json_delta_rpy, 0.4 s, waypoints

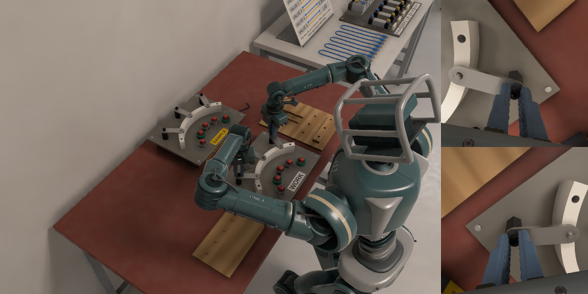R 500 -114 65, 0 0 -100, -98 18 0, 12. L 448 135 63, 0 1 -100, 67 74 0, 12. Base. Camera -215 813 1239, 51 -45 -74, -69 -72 -3

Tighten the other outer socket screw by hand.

{"right": {"position": {"x": 0.1, "y": 0.0, "z": 0.0}, "rotation": {"roll": -0.3, "pitch": 0.0, "yaw": -50.9}, "grip": 0.00}, "left": {"position": {"x": -0.5, "y": -0.8, "z": 0.1}, "rotation": {"roll": -0.4, "pitch": -0.1, "yaw": -51.2}, "grip": 0.00}, "base": {"forward": 0.1, "left": 0.0, "turn_left": 0.0}}
